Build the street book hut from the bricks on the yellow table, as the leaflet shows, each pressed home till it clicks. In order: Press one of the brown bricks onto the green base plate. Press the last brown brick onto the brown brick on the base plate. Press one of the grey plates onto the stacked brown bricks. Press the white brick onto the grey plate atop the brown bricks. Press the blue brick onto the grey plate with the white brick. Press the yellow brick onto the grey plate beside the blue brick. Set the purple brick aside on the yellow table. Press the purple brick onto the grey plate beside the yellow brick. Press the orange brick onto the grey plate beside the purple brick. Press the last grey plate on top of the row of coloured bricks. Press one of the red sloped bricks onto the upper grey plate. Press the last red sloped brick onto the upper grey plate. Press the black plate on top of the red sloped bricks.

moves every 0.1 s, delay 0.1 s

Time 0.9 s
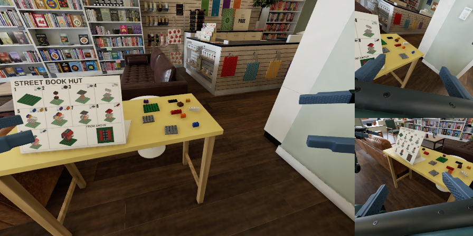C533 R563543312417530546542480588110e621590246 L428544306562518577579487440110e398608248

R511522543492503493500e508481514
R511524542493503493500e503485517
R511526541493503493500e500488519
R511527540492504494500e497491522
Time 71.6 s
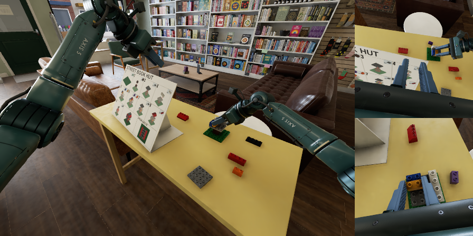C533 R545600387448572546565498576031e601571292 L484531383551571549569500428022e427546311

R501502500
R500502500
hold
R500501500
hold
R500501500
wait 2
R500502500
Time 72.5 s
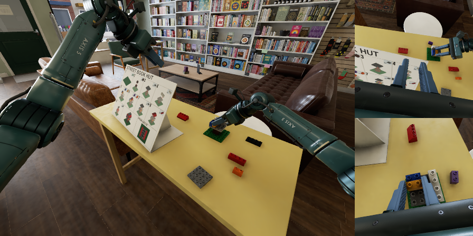C533 R545600387448572546565498576031e601571292 L484531383551571549569500428022e427546311

R501504500
R501505500499500499500
R502507500
R502507500
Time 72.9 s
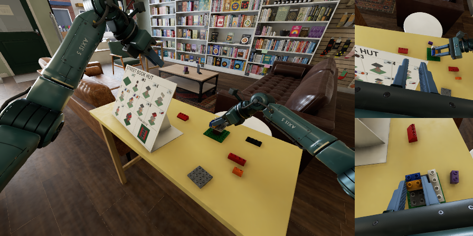C533 R545600387448572546565498576031e601571292 L484531383551571549569500428022e427546311

R501505500
R501504500
R500502500500500500500
R500500500
hold
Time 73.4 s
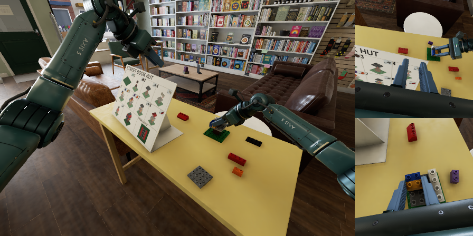C533 R545601387448572546565498576031e601571292 L484531383551571549569500428022e427546311

hold
R500500500500500500510
R500500500500500500508
hold
hold
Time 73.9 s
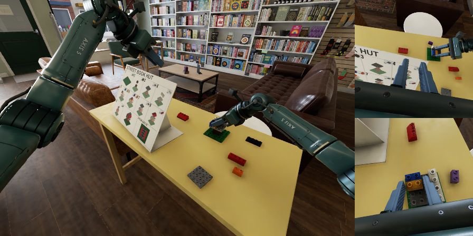C533 R545601387448572546565498576039e601571292 L484531383551571549569500428022e427546311

R500496500
R500488500
R503481506500502500500
R510477518501507501500
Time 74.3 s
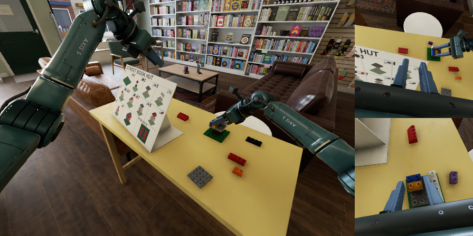C533 R545598387448572546565498576039e601570292 L484531383551571549569500428022e427546311

R516485530502511502500
R520502539502513502500
R520517538502513501500
R515524529502512501500
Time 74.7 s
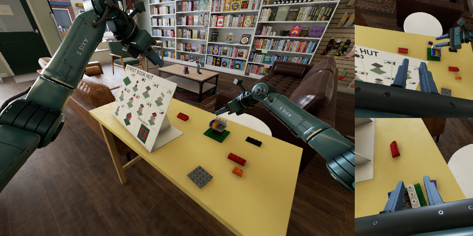C533 R553595401455570556577498564039e596566297 L484531383551571549569500428022e427546311

R510523518502509501500
R505518508
R502511502
R500505500500501500500
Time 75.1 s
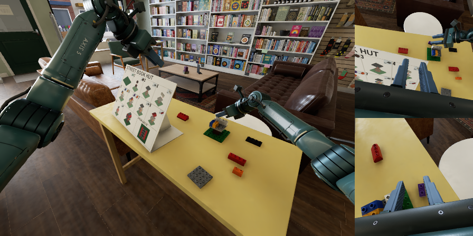C533 R556603407460568561583498556039e590568299 L484531383551571549569500428022e427546311

hold
hold
hold
R501504501500500500495
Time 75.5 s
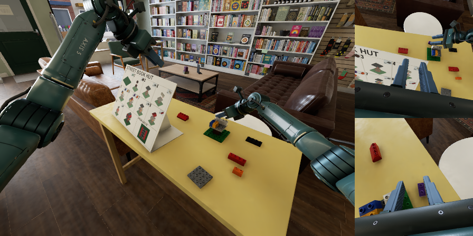C533 R556604407461568562583498555039e590569299 L484531383551571549569500428022e427546311

R503508502500501500500
R505512503
R506514504500501500500
R504515503
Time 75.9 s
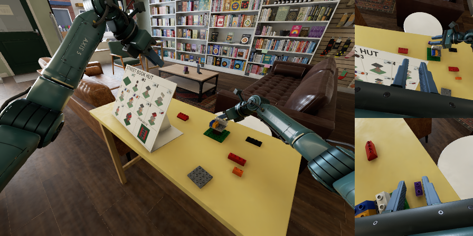C533 R558608408462568562584498554034e589570299 L484531383551571549569500428022e427546311

R502515501500501500500
R500511500
R500513500
hold
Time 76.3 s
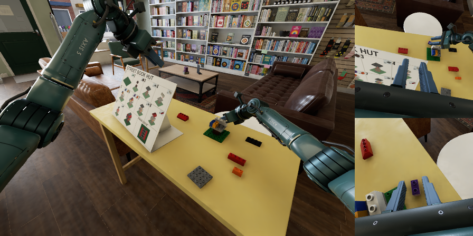C533 R559611409462568562584499554034e587571300 L484531383551571549569500428022e427546311

hold
hold
R499515502503501498500
R498519503504502497500
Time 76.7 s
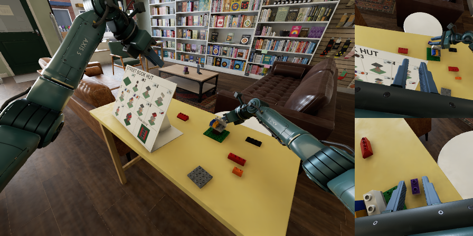C533 R559612409461569561584499554034e587570301 L484531383551571549569500428022e427546311

R498513503504502498500
hold
hold
hold
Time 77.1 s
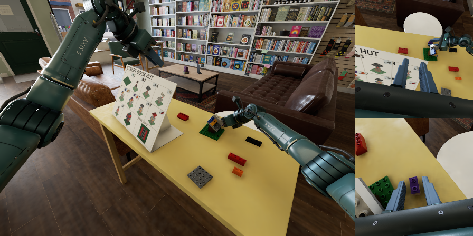C533 R558616409464568564585496552034e587573299 L484531383551571549569500428022e427546311

R500502501500500500466
hold
hold
hold
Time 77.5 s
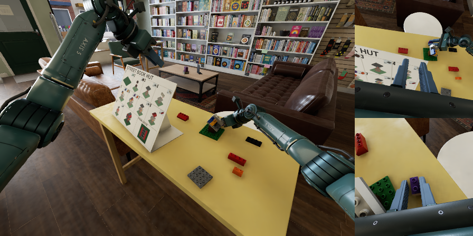C533 R558616409463567564585496553018e587573299 L484531383551571549569500428022e427546311

hold
hold
R501500500
R500494500
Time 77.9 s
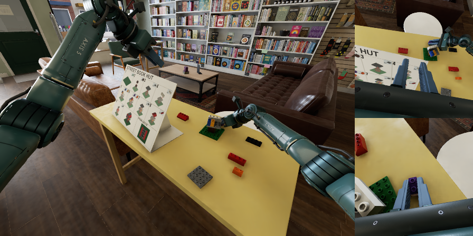C533 R558616409464567564585496552015e587573299 L484531383551571549569500428022e427546311

R497486500500502500500
R485477500500506500500
R474475499499511499500
R469478497498515499500 L500500500
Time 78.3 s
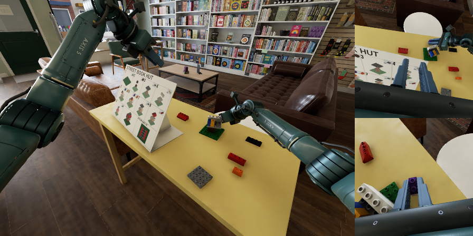C533 R554609409468568567588496547015e588571299 L484531383551571549569500428022e427546311

R467484494498517500500
R467488489499518501500
R468491484499518501500
R471493479499519501500
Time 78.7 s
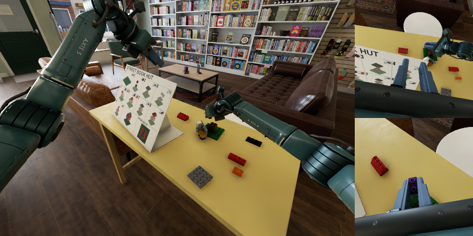C533 R539602405486569571597496523015e586568301 L484531383551571549569500428022e427546311

R475496475499519500500
R480500471500518500500
R483503468501518501500
R488507466501519501500e493501502
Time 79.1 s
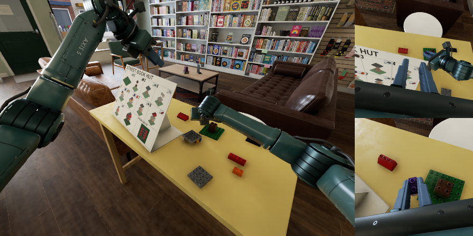C533 R529600393506568573600496495015e581570302 L484531383551571549569500428022e427546311

R492511466501519500500e494493504
R496515467501518499500e494492504
R499519468501518500500e492494504
R501521474500515500500e492494504
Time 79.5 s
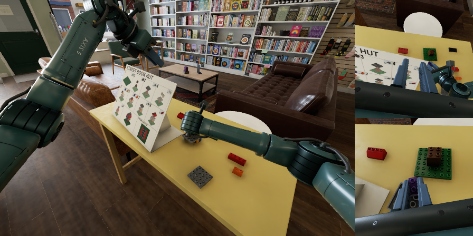C533 R526606378526566571595497468015e578569304 L484531383551571549569500428022e427546311

R501523480500512500500e491494504
R501524486498507500500e494498502
R501529490e495503501
R500530493493500500500
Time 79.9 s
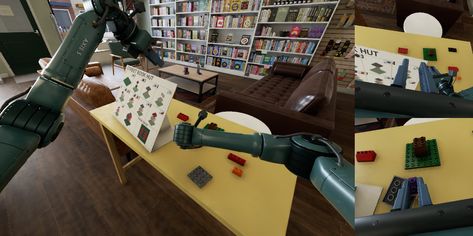C533 R526608373537561570589500454015e575565306 L484531383551571549569500428022e427546312

hold
hold
R501530493491500500514
hold
R500529494492499500500
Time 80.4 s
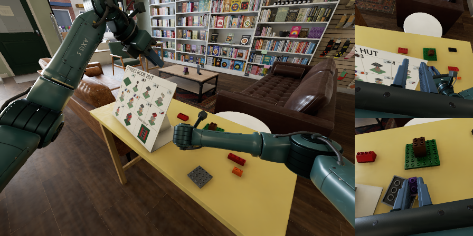C533 R526608373537560571588501453016e575565306 L484531383551571549569500428022e427547312

hold
R502521499
R502513499e499492502
R501507499492496499500e504486502
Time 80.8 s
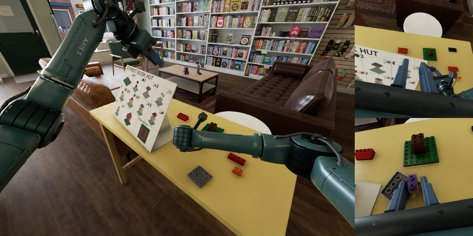C533 R526609372536561570588501453029e575565306 L484531383551571549569500428022e427546312

R500501500494489499500e513488499
R499497500495484499500
R498494501497482499500
R497492502498481500500
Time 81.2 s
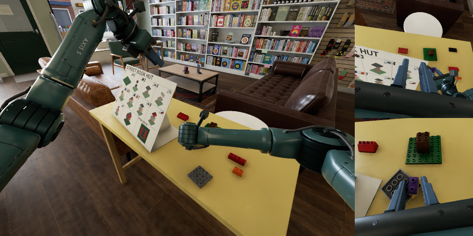C533 R526608371527565571594497466029e580560305 L484531383551571549569500428022e427546311

R497493501498481500500
R498494501498481500500
R499494501499481500500
R501496500499481500500
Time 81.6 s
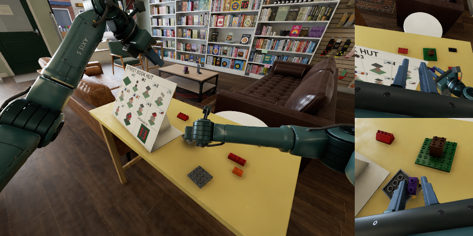C533 R525605371506568573600496495029e590556302 L484531383551571549569500428022e427546311

R502498499499481500500
R502499499499481500500
R503500499499481500500
R503501499499481499500
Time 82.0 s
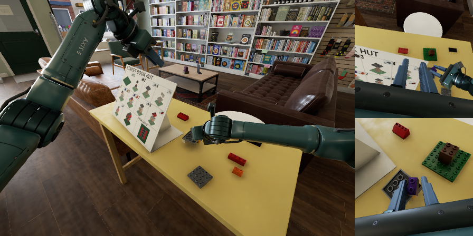C533 R525604371485569571597496524029e599554297 L484531383551571549569500428022e427546311

R503501499499481499500
R503502498499481499500
R502505498499481499500
R500506498499481499500
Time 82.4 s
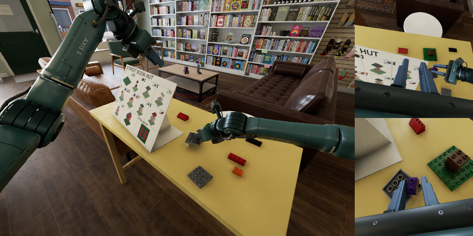C533 R527605370466571562586496551029e606552293 L484531383551571549569500428022e427546311

R499506498499481499500
R499507497500481499500
R498507497500481499500
R498506497500482499500
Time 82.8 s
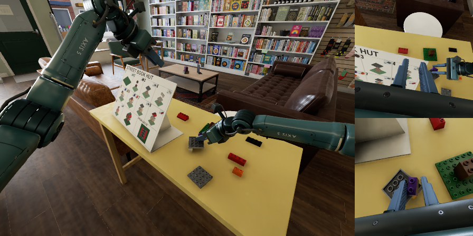C533 R527608369451572549568495573029e607551292 L484531383551571549569500428022e427546311

R498506497500484499500
R499506498500488499500
R500508498500493499500
R501509498499496499500
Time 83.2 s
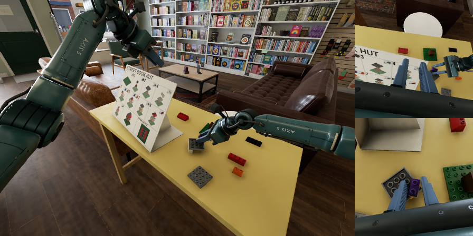C533 R526609369442572537549495587029e606555293 L484531383551571549569500428022e427546311

hold
hold
R500507498499502498520
R499505498499506498500
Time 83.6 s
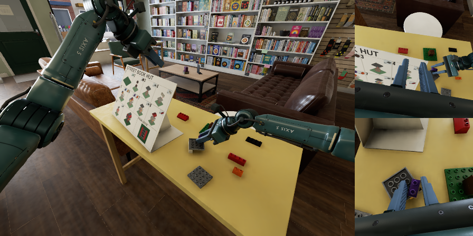C533 R526609369440572535547495588029e606556293 L484531383551571549569500428022e427546311

R498504499499511498500e500487501
R499501501500515499500e500482502
R499500501500517499500
R499498501500518500500
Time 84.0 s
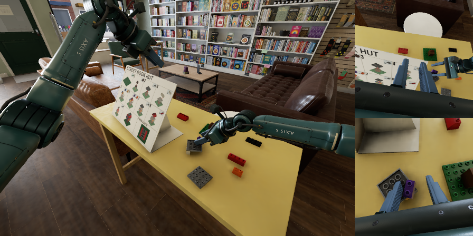C533 R525609369447572544560496580049e606550293 L484531383551571549569500428022e427546311

R499497502500519500500
R500496502500519500500
R500495502501518501500
R501495502501519501500
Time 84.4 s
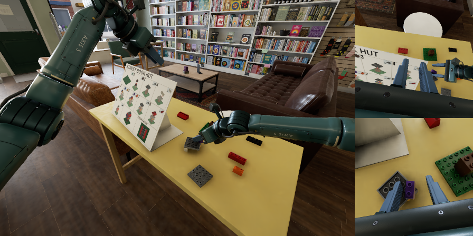C533 R525607370461572557579496561049e605547294 L484530383551571549569500428022e428545311

R501496502500519501500
R500496501500518501500
R501496501500518500500
R501497501500519500500
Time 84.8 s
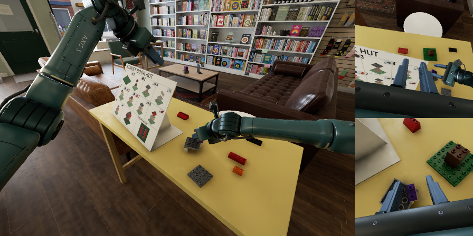C533 R525604370477571566593497536049e602549296 L484530383551571549569500428022e428545311

R501497500501519500500
R501496500501518500500
R500496500500518501500
R500496500500519501500
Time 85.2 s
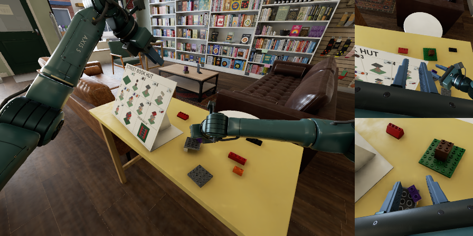C533 R526603371497570571600496508049e595550300 L484530383551571549569500428022e428545311

R501497499501518500500
R501497499501518499500
R501496499500518500500
R500497498500518500500
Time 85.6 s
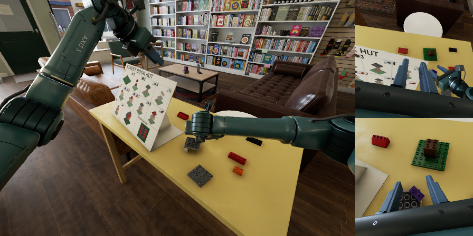C533 R526601370516569570598497480049e586551304 L484530383551571549569500428022e428545311

R500498498500518500500
R499499498500518500500
R500502498501519500500
R501504498501519499500e476498504
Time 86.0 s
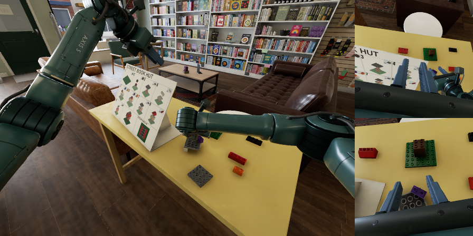C533 R526599370535569563588498453049e576552307 L484530383551571549569500428022e428545311

R501505498500518499500e475492504
R501505498500517500500e477497503
R502505498500515500500e481498502
R502505498500512500500e483496502
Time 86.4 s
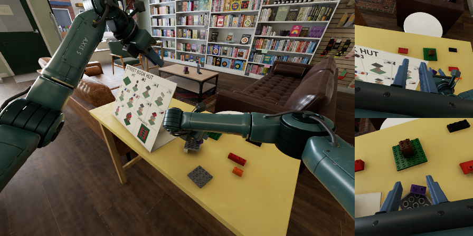C533 R526603369552568552572498430049e566553309 L484531383551571549569500428022e427546311

R501504499501509500500
R500504499501505500500
R500503499500502500500
R500501500
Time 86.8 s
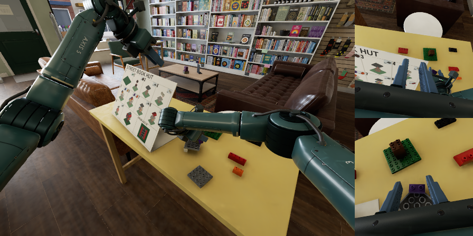C533 R527604368559568544561499421049e560552309 L484531383551571549569500428022e428546311

hold
hold
R500494498500503499500
R500488497500506499500
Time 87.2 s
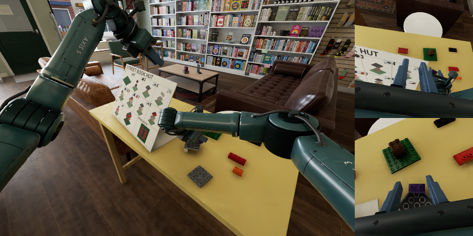C533 R527604368559568544560499420049e560552309 L484531383551571549569500428022e428546311

R499489497501509499500e486492501
R498495498501512499500e482491499
R498501499500510500500
R499506499500506500500
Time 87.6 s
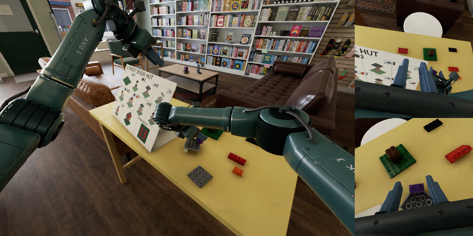C533 R527601367566566535548499412049e554549309 L484531383551571549569500428022e428546311

R500505499
hold
hold
R501503500
R501506500500501500500
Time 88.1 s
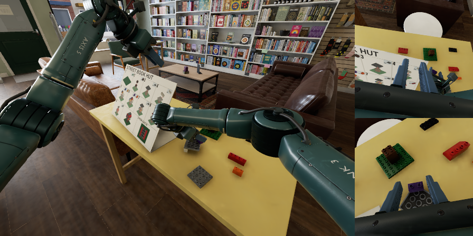C533 R526602367567566533545499411049e552550309 L484531383551571549569500428022e427546311

R501507500
R500505500
R500503500
hold
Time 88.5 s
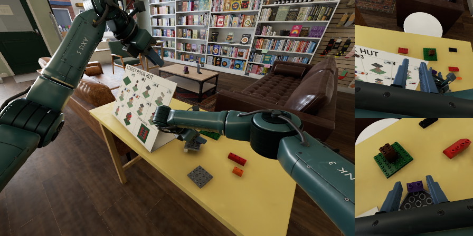C533 R527605367567566532544499410049e552552309 L484531383551571549569500428022e427546311

hold
hold
R500500500500500500460
R500500500500500500460
R500500500500500500460
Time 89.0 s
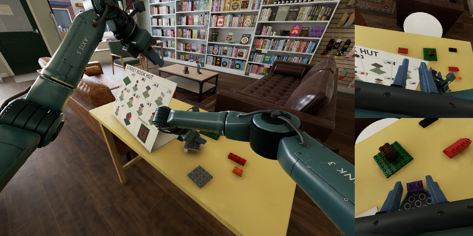C533 R527605367567566532544499410043e552552309 L484531383551571549569500428022e427546311

R500500500500500500462
hold
hold
R501496499
R501490499
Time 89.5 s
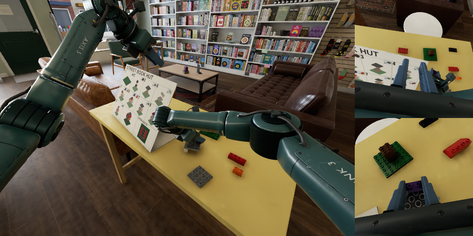C533 R527605367567566532544499410031e552552309 L484531383551571549569500428022e427546311

R510490498500498500500e515487501
R526496495500496501500e533483502
R539504493500494501500e547489500
R543509494499493500500e550496496
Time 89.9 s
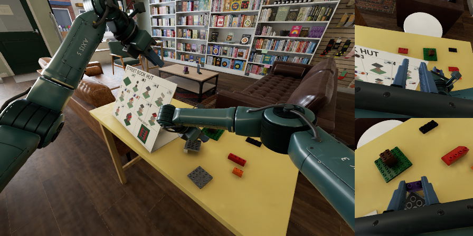C533 R533602366566566535547500412031e560548310 L484532383551571549569500428022e427547311

R537514496500494500500e539501495
R527519498500495500500e526504495
R516520499500496499500
R507515500
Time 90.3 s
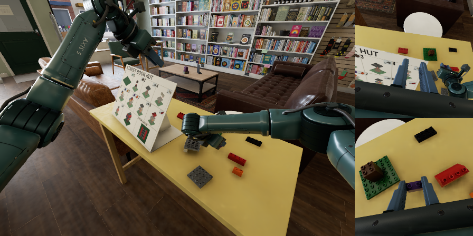C533 R548608363562567541555499417031e577547307 L484531383551571549569500428022e427546311

R501509500
hold
hold
R500500500
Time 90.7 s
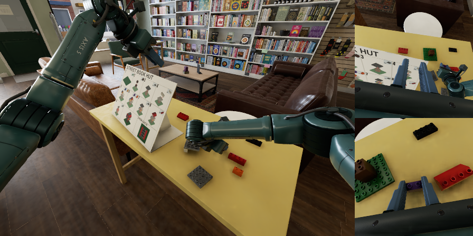C533 R550613363562566542557499418031e578549307 L484531383551571549569500428022e427546311

hold
R500500500500500500515
hold
hold
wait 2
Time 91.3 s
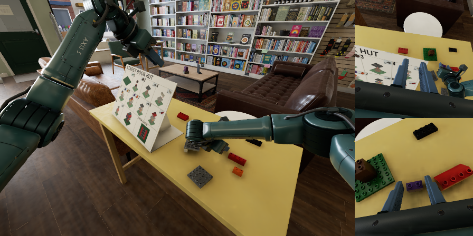C533 R550613363562566542557499418046e578549307 L484531383551571549569500428022e427546311

hold
R500496500
R500489500
R499482500499497501500
R497479501498491503500
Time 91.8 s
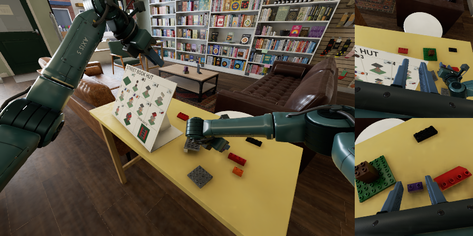C533 R550609363562567542557499418046e578548307 L484531383551571549569500428022e427546311

R496480502498486504500
R495486502497483504500
R494491501496482504500
R494492501495482505500
